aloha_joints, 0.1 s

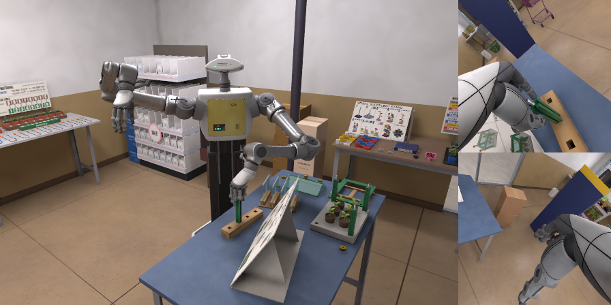R joints 57 103 -26 101 -88 83 -148, 521 -455 481, 0 0 -100, 98 -20 0, 104, tips 9 -10 133, 25 112 135, 6 113 135, -11 113 131. L joints 56 35 -57 108 51 -67 27, 640 0 150, -1 0 -100, -65 76 1, 20, tips 14 -26 134, 16 -76 136, 7 -47 80, -11 -44 71. Torso joints 751. Base. Camera 1819 -141 851, -93 8 -37, 10 100 -2
[0.976, 0.613, -0.993, 1.880, 0.890, -1.175, 0.477, 0.19, 0.014, -0.026, 0.134, 0.016, -0.076, 0.136, 0.007, -0.047, 0.080, -0.011, -0.044, 0.071, 0.987, 1.796, -0.458, 1.766, -1.540, 1.449, -2.587, 1.00, 0.009, -0.010, 0.133, 0.025, 0.112, 0.135, 0.006, 0.113, 0.135, -0.011, 0.113, 0.131, 0.751, 0.000, 0.000, 0.000]

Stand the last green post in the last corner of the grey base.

[0.963, 0.611, -0.997, 1.882, 0.867, -1.162, 0.477, 0.19, 0.015, -0.026, 0.134, 0.016, -0.076, 0.136, 0.007, -0.046, 0.079, -0.011, -0.044, 0.070, 0.986, 1.797, -0.458, 1.767, -1.539, 1.448, -2.587, 1.00, 0.009, -0.010, 0.133, 0.025, 0.112, 0.135, 0.007, 0.113, 0.135, -0.011, 0.113, 0.131, 0.751, 0.000, 0.000, 0.000]
